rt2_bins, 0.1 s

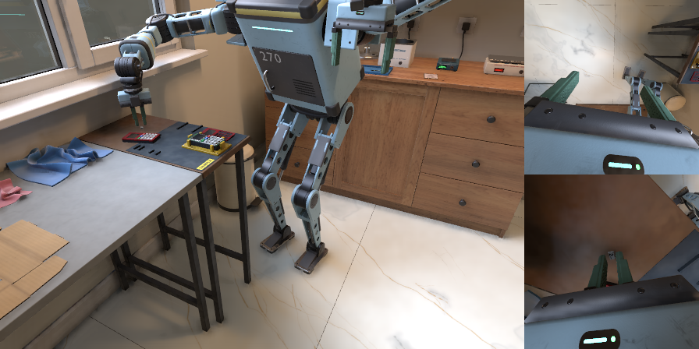R 481 -398 787, -1 0 -100, -86 52 1, 17. L 366 415 1093, 0 0 -100, 0 -100 0, 110. Base. Camera 1106 766 1288, -64 -57 -52, -65 76 -3

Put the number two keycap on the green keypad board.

0 128 128 126 128 128 128 214 128 128 128 128 128 128 0 128 128 128
